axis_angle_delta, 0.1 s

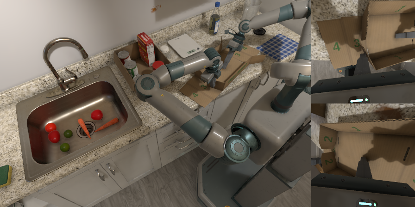R 477 -257 165, -4 51 -86, 7 -85 -51, 0. L 407 -59 204, 1 -26 -97, 9 -96 26, 0. Base. Camera -28 635 1113, 49 -33 -81, -64 -77 -8

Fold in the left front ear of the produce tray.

right position: -0.1 -0.1 -1.8; rotation: -0.96 0.28 -0.02 0.9; gripper: 0.0
left position: 1.2 -6.3 -0.7; rotation: 0.23 -0.91 0.33 0.6; gripper: 0.0
base: 0.0 0.0 0.0
